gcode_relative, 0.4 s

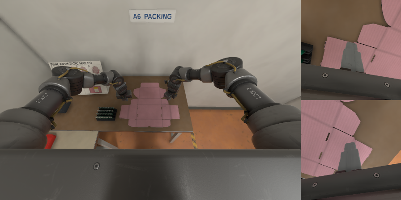R 580 -153 906, 11 0 -99, 64 -77 7, 0. L 587 202 880, 14 0 -99, 9 -100 1, 0. Base. Head 0 58. Camera 120 0 1618, 53 0 -85, 0 -100 0

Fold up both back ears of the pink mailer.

T1 G91 G1 X18.2 Y-23.0 Z-50.5 A4.5 B0.0 C-34.4 S0.0
T2 G91 G1 X14.3 Y-4.9 Z-27.2 A0.8 B0.4 C-4.3 S0.0
